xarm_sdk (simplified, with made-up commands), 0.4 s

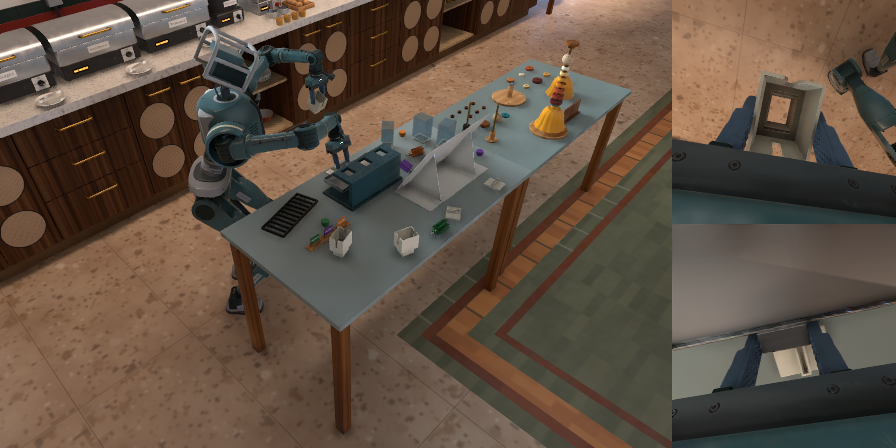R 496 -37 57, 19 -20 -96, -74 -68 0, 49. L 397 337 182, 0 -1 -100, -71 -71 0, 55. Base. Camera 416 -1933 1362, 2 75 -66, 100 -4 -2
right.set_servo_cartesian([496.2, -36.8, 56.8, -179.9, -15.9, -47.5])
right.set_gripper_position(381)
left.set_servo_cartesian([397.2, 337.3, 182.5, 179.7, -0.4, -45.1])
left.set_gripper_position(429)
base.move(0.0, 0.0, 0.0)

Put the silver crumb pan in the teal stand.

right.set_servo_cartesian([517.7, -60.5, 50.9, -180.0, -16.6, -48.0])
right.set_gripper_position(301)
left.set_servo_cartesian([396.8, 337.6, 182.8, 179.7, -0.4, -45.1])
left.set_gripper_position(394)
